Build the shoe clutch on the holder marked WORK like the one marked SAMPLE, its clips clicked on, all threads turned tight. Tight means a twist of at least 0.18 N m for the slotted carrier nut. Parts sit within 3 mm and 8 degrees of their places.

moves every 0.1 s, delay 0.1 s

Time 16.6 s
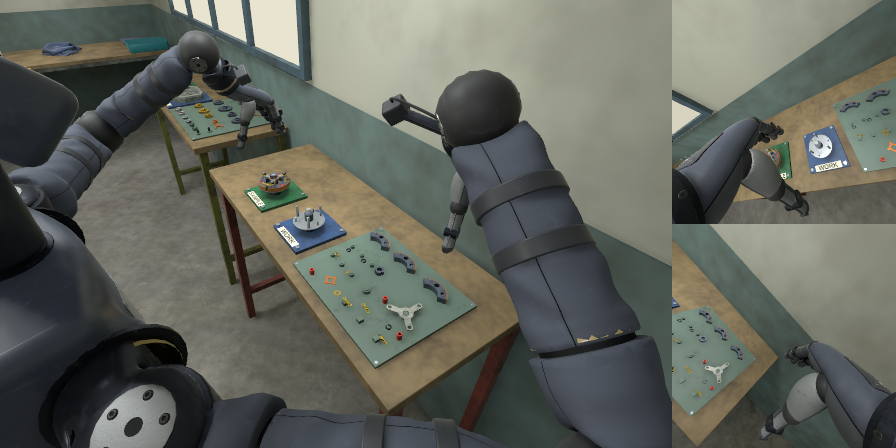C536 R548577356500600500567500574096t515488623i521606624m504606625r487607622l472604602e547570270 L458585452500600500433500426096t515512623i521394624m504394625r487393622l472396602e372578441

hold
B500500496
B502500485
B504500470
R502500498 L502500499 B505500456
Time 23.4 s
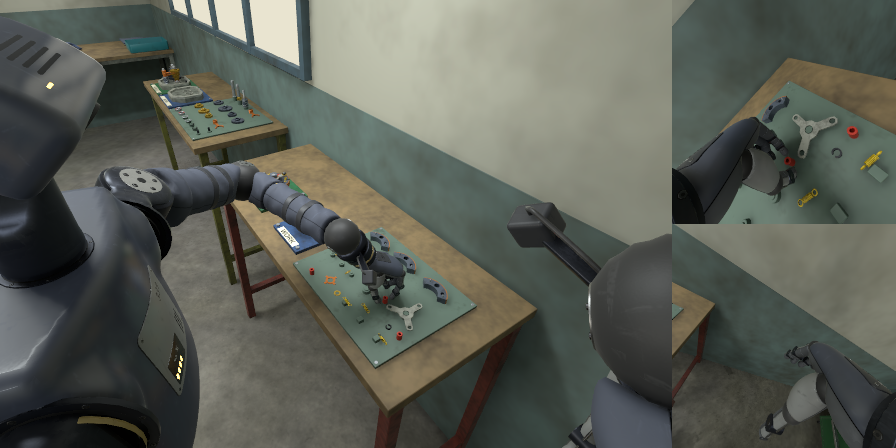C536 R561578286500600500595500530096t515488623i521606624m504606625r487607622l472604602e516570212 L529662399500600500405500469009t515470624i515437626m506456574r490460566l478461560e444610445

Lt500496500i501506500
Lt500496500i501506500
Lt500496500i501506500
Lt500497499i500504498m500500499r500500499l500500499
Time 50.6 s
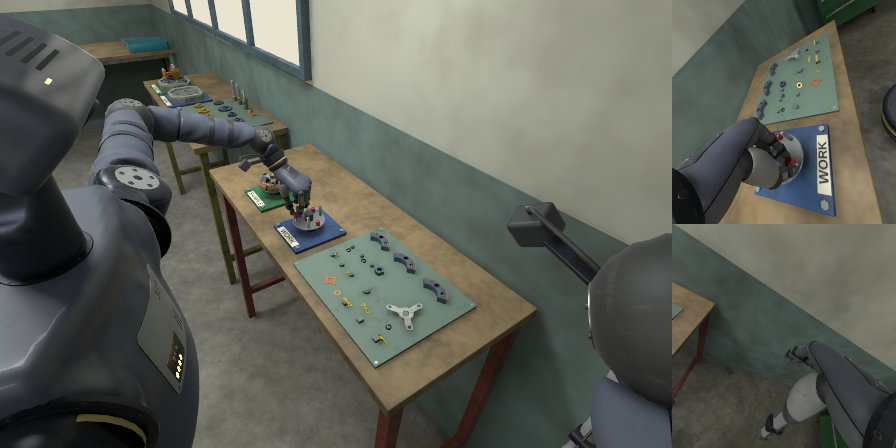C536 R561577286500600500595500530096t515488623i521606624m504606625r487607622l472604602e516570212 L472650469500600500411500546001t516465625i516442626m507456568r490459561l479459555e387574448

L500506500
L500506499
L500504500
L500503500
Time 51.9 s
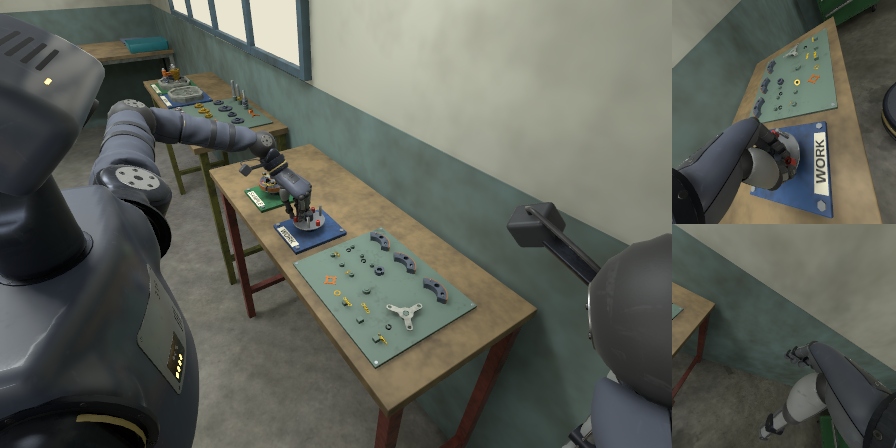C536 R561577286500600500595500530096t515488623i521606624m504606625r487607622l472604602e516570212 L472653469500600500411500546005t516468625i516440626m507456568r490459561l479459555e388575448

Lt500504499i500494499m500501503r500500502l500501502
Lm500501504l500502503
Lt500499500i500499500m500501503r500500502
Lr500500502l500500502
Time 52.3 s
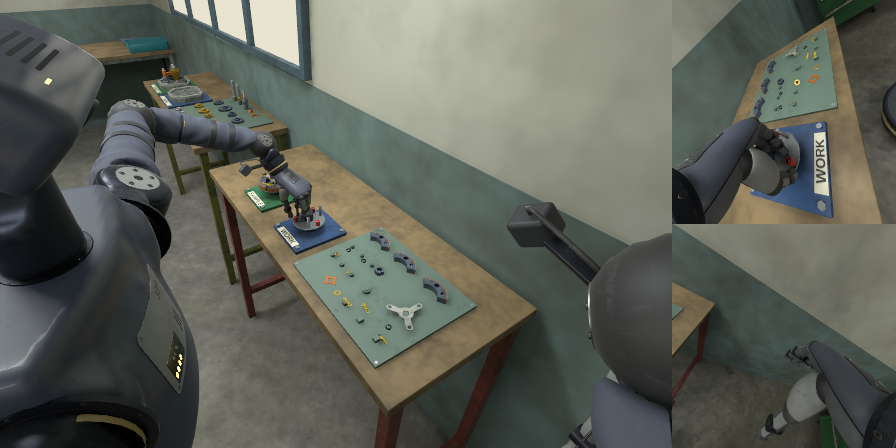C536 R561577286500600500595500530096t515488623i521606624m504606625r487607622l472604602e516570212 L472653469500600500411500546012t516472624i515434625m507457571r490459563l478461557e388575448

L500499500i500501500m499500502r500500502
L500497500r500500502l500500502
L500490500
L500482500r500501501
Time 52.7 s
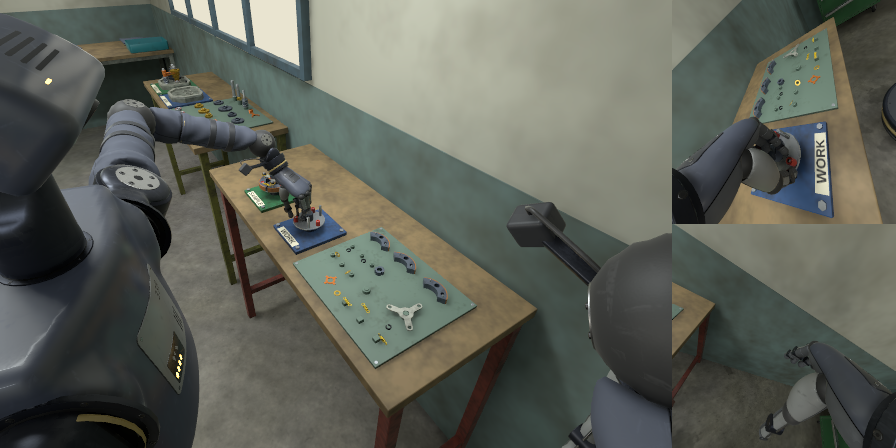C536 R561578286500600500595500530096t515488623i521606624m504606625r487607622l472604602e516570212 L472651469500600500411500546010t516471625i516435626m506457574r490459565l478461560e387574448

L500476499
L500473499l501500500e493501497
L499478500e496500498
L500489500e498500499
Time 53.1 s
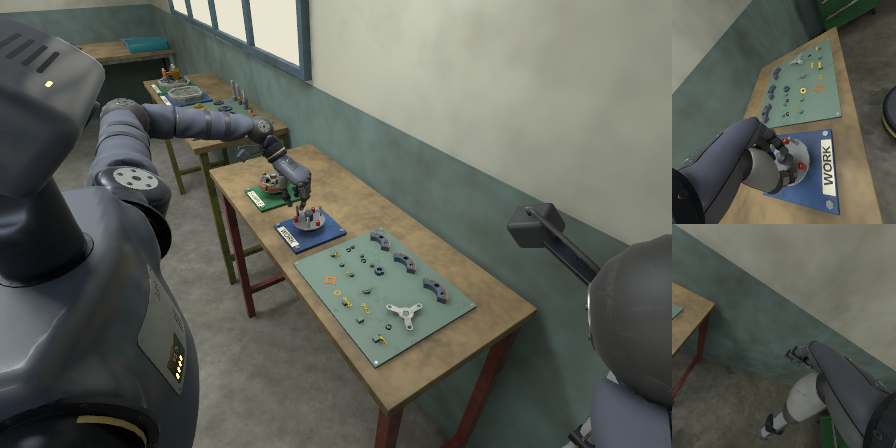C536 R561578286500600500595500530096t515488623i521606624m504606625r487607622l472604602e516570212 L472641469500600500411500546011t516472625i516435626m506457574r490460566l479461560e384574447

L500498500
hold
hold
Lt499501500i499498500m500499501
Lt499510501i500488502m500499512
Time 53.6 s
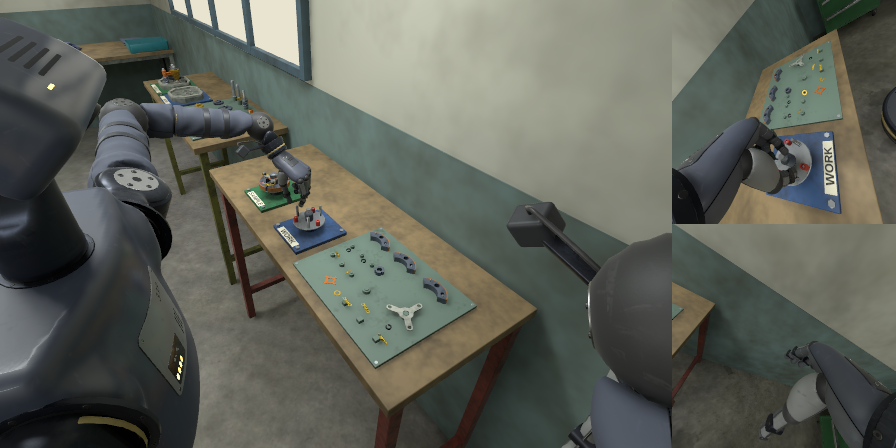C536 R561577286500600500595500530096t515488623i521606624m504606625r487607622l472604602e516570212 L472640469500600500411500546011t515472625i515434626m506457574r490460566l479461560e384574447

Lt499524502i503474502m499488533
Lt500534499i507467499m498459547
Lt501531497i506472497m499445539
Lt501520496i506483497m501452520
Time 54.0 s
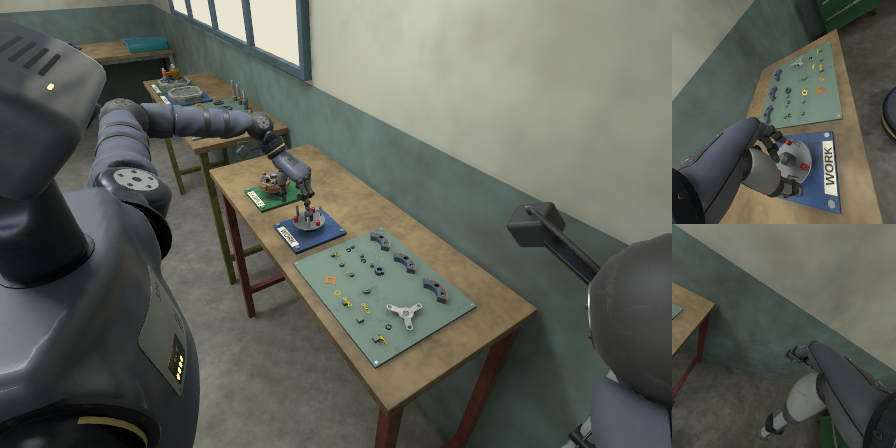C536 R561577286500600500595500530096t515488623i521606624m504606625r487607622l472604602e516570212 L472640469500600500411500546063t515498626i520406627m504435616r490460566l479461560e384574447

Lm502470503
hold
hold
hold
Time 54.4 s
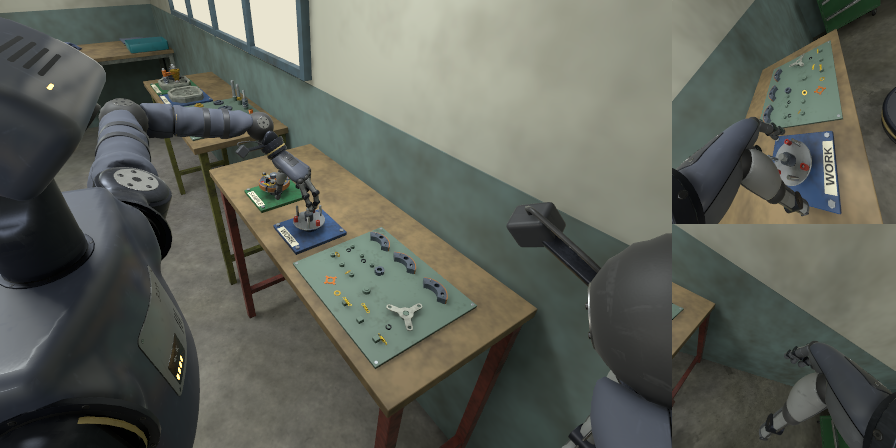C536 R561578286500600500595500530096t515488623i521606624m504606625r487607622l472604602e516570212 L472640469500600500411500546096t515512623i524396625m506394625r490460566l479461560e384574447

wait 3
L509495494500499500500t500486501i500508500m500509500
L519491486500497500500t500483501i500512500m500513500
L531493478500493500500t500484501i500512500m500512500
L541498472500489500500t499487500i500511500m500512500
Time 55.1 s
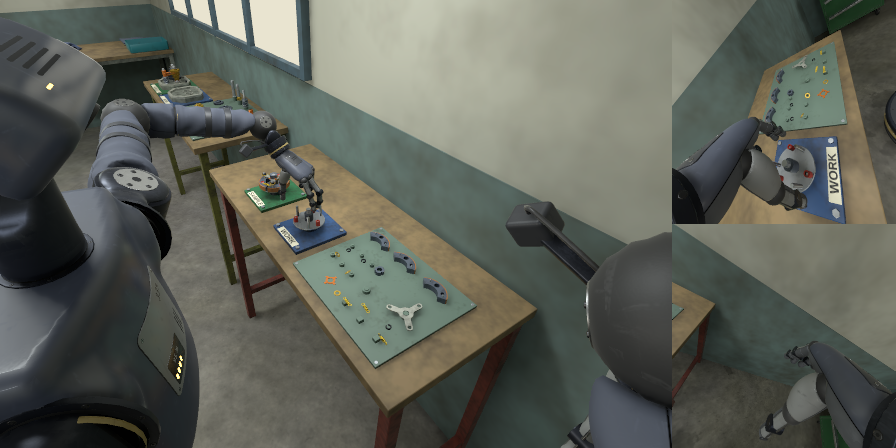C536 R560577286500600500595500530096t515488623i521606624m504606625r487607622l472604602e516570212 L477638465500600500410500543079t516499624i524406625m506404625r490460566l479461560e387575448

L546501468500486500500t499486500i500513500m500512500
L548503466500484500500t500487500i500512500m500512500
L549505466500483500500t500489500i500512500m500512500
L549507466500482500500t500492500i500511500m500512500
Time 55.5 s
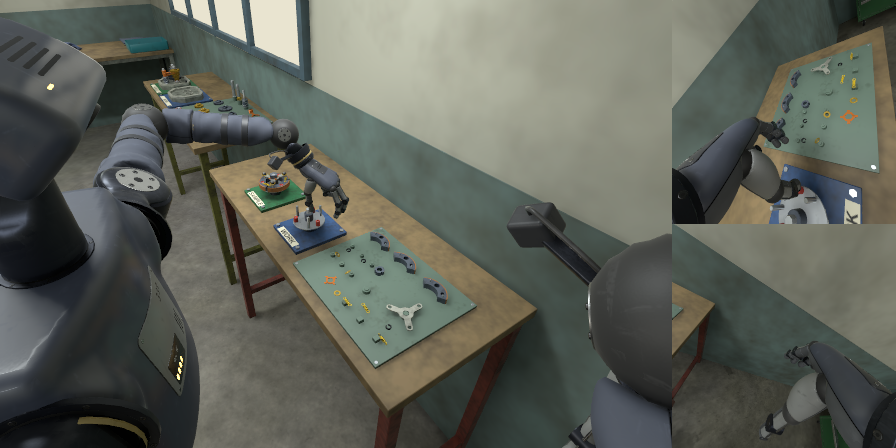C536 R561577286500600500595500530096t515488623i521606624m504606625r487607622l472604602e516570212 L498639451500600500403500523050t515484624i524420625m506418625r490460566l479461560e399581452

L549509466500482499500t500499500i500505500m500510500
L549510467500481499500t500498500i500505500m500505500
L548509467500481500500t500501500i500501500m501500500
L548509467500481500500t500497500i500503500m500500499r500499498l500499498e558521495
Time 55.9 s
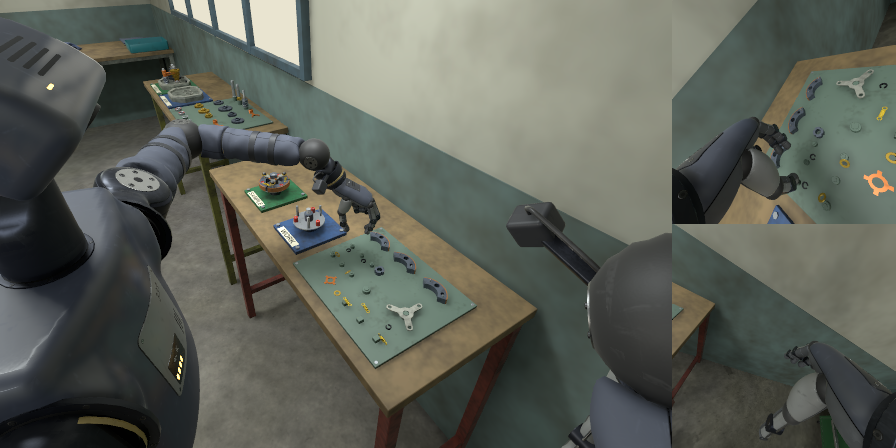C536 R561577286500600500595500530096t515488623i521606624m504606625r487607622l472604602e516570212 L519643436500600499400500496036t515479624i524428625m506428625r490460566l479461560e420592454

L548510467501482500500t500498500i500501500m500501500r500499500l500499500
L549510467501483499500t500497500i500502500
L548510467500483499500t500497499i500502499m500503500r500500499l500500499
L546510468500485500500t500499500i500499500m500501500r500501501l500501500
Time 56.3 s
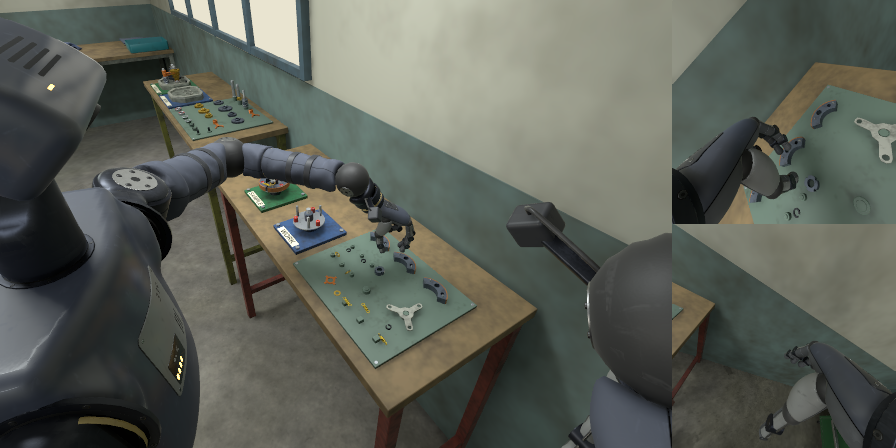C536 R561578286500600500595500530096t515488623i521606624m504606625r487607622l472604602e516570212 L541647422500600500405500470032t515477624i524430625m506429625r490459566l479460560e447601447

L540509471501488500500i500499500
L533509476501490500500
L524511484500494499500t500501500
L515512490500497499500
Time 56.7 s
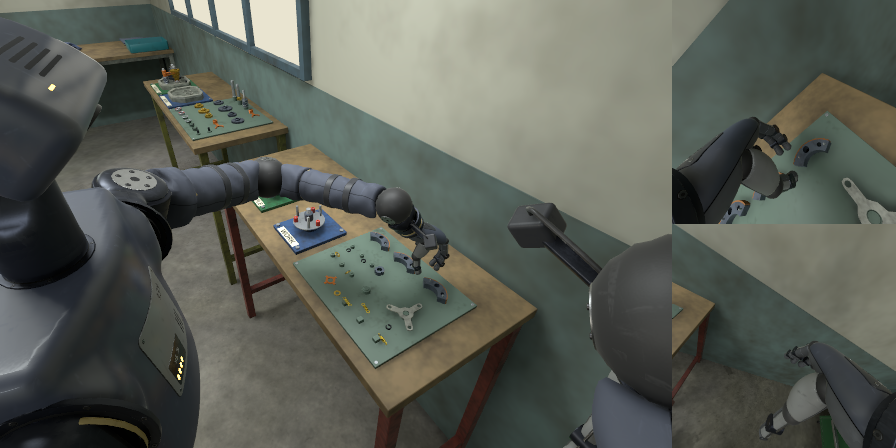C536 R561578286500600500595500530096t515488623i521606624m504606625r487607622l472604602e516570212 L557651410500600500411500454031t515476624i524430625m506430625r490460566l479461559e464606436

L506509496
L501504499
hold
hold
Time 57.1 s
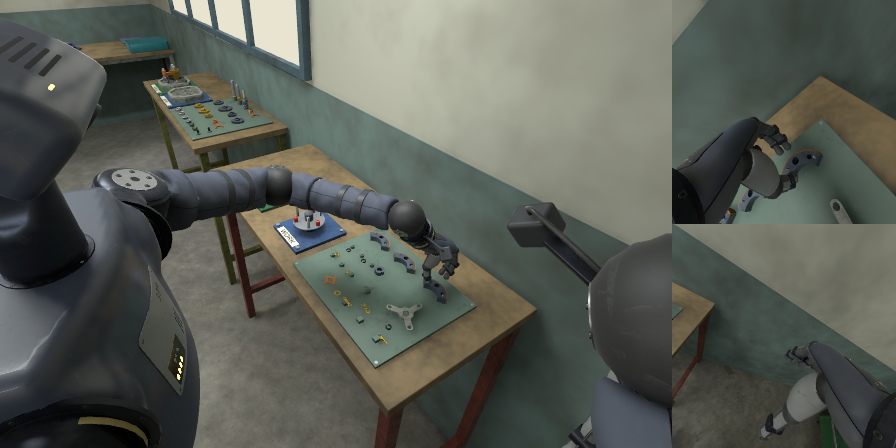C536 R561577286500600500595500530096t515488623i521606624m504606625r487607622l472604602e516570212 L560654408500600500412500453032t515477624i524430625m506430625r490460566l479461559e466607434

L500500500
Le501496501
hold
hold
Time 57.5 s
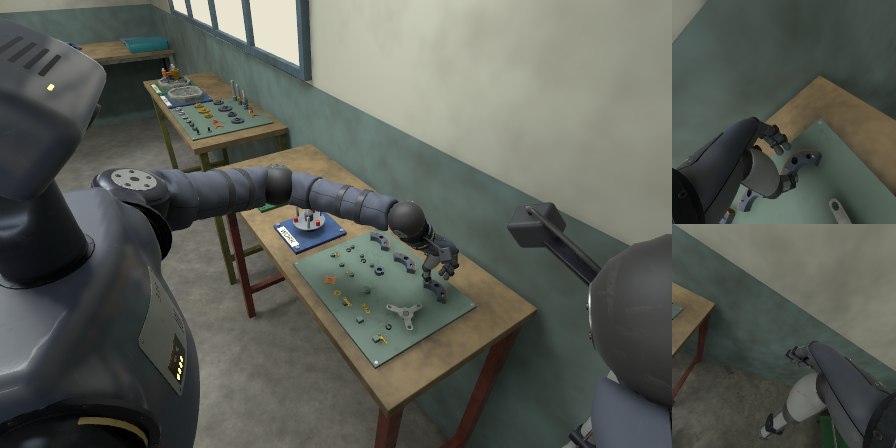C536 R561578286500600500595500530096t515488623i521606624m504606625r487607622l472604602e516570212 L560654408500600500412500453032t515477624i524430625m506430625r490460566l479461559e466606435

hold
L503505500
L506510500
L506511499
